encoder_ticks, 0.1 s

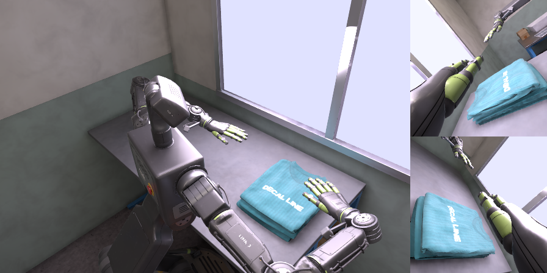R joints 19 80 -16 90 142 -76 -79, 403 -359 193, 12 43 -89, 22 87 45, 29, tips 55 104 74, 27 143 97, 4 154 102, -17 145 98, -40 123 85. L joints 118 77 -138 135 -9 9 85, 351 116 182, 22 -52 -82, -33 76 -57, 32, tips 62 -100 77, 26 -141 100, 4 -152 103, -17 -143 100, -39 -121 88. Torso joints 378. Base. Camera -224 -801 1061, 36 72 -60, 87 -50 -7
2266,2958,1871,3072,3664,1178,1149,29,55,104,74,27,143,97,4,154,102,-17,145,98,-40,123,85,3388,2924,477,3588,1949,2145,3014,32,62,-100,77,26,-141,100,4,-152,103,-17,-143,100,-39,-121,88,378,0,0,2048

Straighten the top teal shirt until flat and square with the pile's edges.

2267,2958,1871,3072,3664,1178,1149,29,55,104,74,27,143,97,4,154,102,-17,145,97,-40,122,85,3388,2924,477,3588,1949,2146,3014,70,59,-25,119,22,-113,121,4,-122,121,-15,-122,116,-34,-116,93,378,0,0,2048
